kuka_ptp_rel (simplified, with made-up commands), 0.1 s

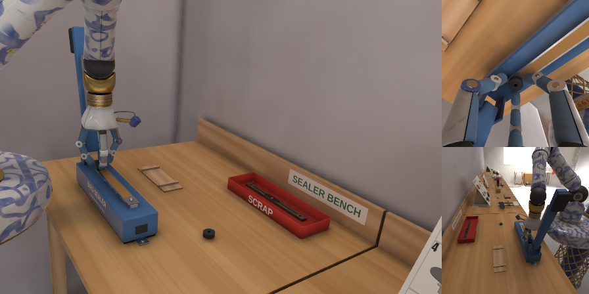R joints 36 42 67 132 -59 47 -126, 373 115 93, 0 0 -100, -95 -33 0, 34, tips 0 -25 146, 22 12 147, -21 13 147. Torso joints 574. Base. Camera 57 -813 490, 57 75 -33, 81 -57 9

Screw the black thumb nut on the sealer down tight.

PTP_REL {A1 0.87, A2 2.09, A3 1.44, A4 -0.18, A5 -1.58, A6 1.86, A7 -10.89}
GRIP(33.5)
